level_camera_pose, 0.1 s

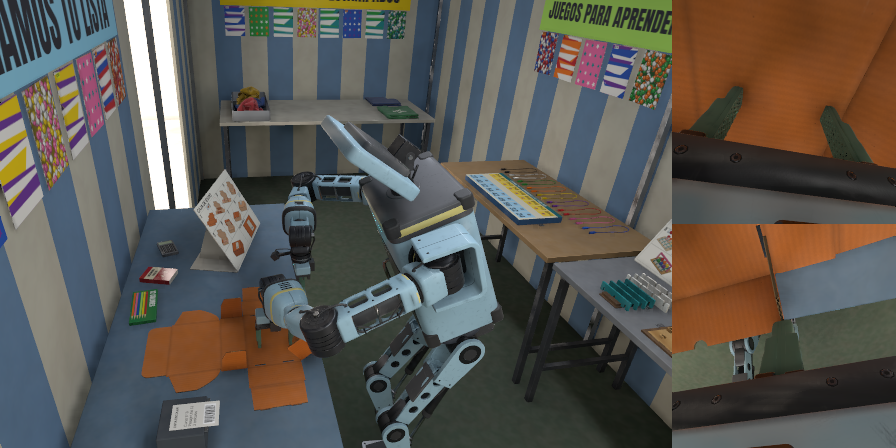R -82 952 1348, 3 100 1, -21 0 98, 0. L -153 1027 1163, 0 100 0, 98 0 21, 86. Base. Camera 1041, 2 46 89, 100 -4 0
R479738587503600501479500598000 L462757541500600500598500521086 B500500500

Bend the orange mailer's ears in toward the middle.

R471737585505600501479500598000 L462760541501600500598499520086
